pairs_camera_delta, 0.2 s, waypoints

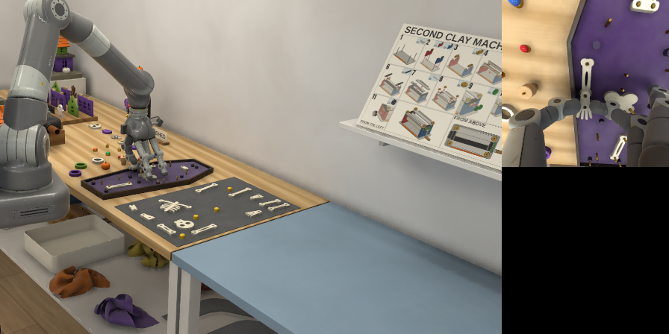R -386 -6 2181, -8 94 34, 70 29 -65, 13, tips 0 -19 158, 30 111 167, 0 17 160, -30 110 168. Base. Camera 786, 7 -94 -34

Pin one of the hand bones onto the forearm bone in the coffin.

position x=+0 y=+4 z=+2 grip=-13 thumb thumb_x=+0 thumb_y=+3 thumb_z=-2 index index_x=+0 index_y=+0 index_z=+0 middle middle_x=+0 middle_y=-4 middle_z=-2 ring ring_x=+0 ring_y=+0 ring_z=+0 | base forward=+0 left=+0 turn_left=+0.0
